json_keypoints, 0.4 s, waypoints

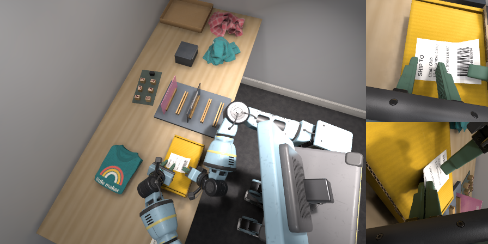R 543 8 89, 74 -22 -64, 66 1 75, 0. L 624 11 92, -6 -66 -75, -100 10 -1, 30. Base. Camera 431 178 1126, 19 -35 -92, -93 -36 -5
{"right": {"points": [454.8, 34.2, 166.5, 536.4, 8.0, 81.9, 549.7, 8.2, 97.0]}, "left": {"points": [631.1, 90.4, 181.3, 599.2, 13.3, 91.4, 649.0, 8.6, 91.8]}, "base": [0.0, 0.0, 0.000]}

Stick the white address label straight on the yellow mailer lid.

{"right": {"points": [453.3, 34.7, 164.8, 534.7, 8.5, 80.0, 547.9, 8.7, 95.0]}, "left": {"points": [626.1, 82.3, 170.7, 594.6, 5.1, 80.8, 644.4, 0.5, 81.2]}, "base": [0.0, -0.1, 0.000]}
